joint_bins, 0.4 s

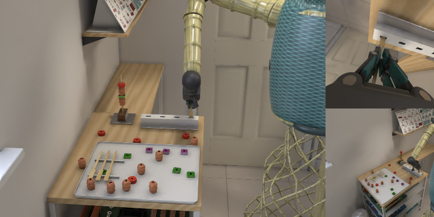R joints 104 22 43 123 78 89 1, 551 -189 141, 10 -64 -76, 99 15 0, 8. Torso joints 820. Base. Camera 213 1756 1049, 22 -88 -43, -97 -24 0

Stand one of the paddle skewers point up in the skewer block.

128 128 128 128 127 128 128 43 128 128 128 128
